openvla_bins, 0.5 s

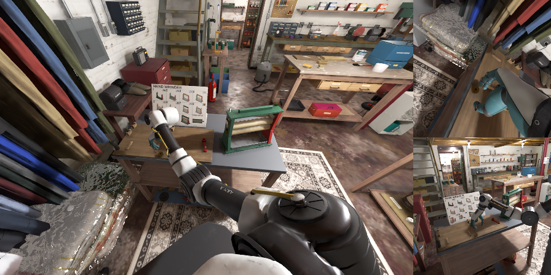R -244 54 746, 13 72 69, -98 -2 21, 39, tips 15 20 124, 24 74 125, 7 74 125, -10 40 66, -22 39 60. Base. Head -35 43. Camera 674, 2 -70 -71

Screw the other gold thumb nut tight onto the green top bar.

111 142 156 131 98 138 103 128 128 128 128 128 128 128 128 128 128 128 128 128 128 128 128 128 128 128 128
